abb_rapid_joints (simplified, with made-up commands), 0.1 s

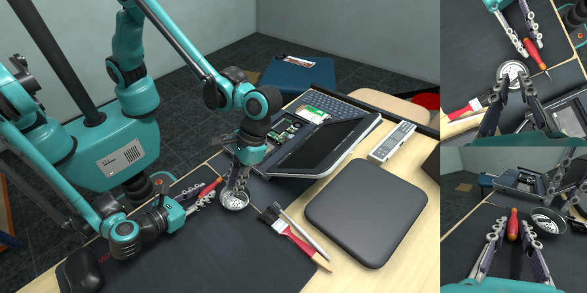R joints -7 60 162 68 90 90, 505 121 23, -11 92 -38, 99 12 0, 30. L joints 9 39 130 18 98 68, 578 181 79, -9 -33 -94, -97 26 0, 20. Torso joints 162. Camera 876 -50 620, -58 40 -71, 65 75 -11
T_ROB_R: MoveAbsJ [-7.3,59.8,162.4,67.7,89.7,89.8], v10, fine, tool0;
T_ROB_R: g_MoveTo 30.4;
T_ROB_L: MoveAbsJ [8.7,39.0,129.7,18.5,97.8,67.6], v10, fine, tool0;
T_ROB_L: g_MoveTo 20.1;
Set_torso [161.8];

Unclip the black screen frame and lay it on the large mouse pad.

T_ROB_R: MoveAbsJ [-7.3,59.6,162.3,67.7,89.7,89.8], v10, fine, tool0;
T_ROB_L: MoveAbsJ [9.0,38.8,129.9,18.9,97.5,68.0], v20, fine, tool0;
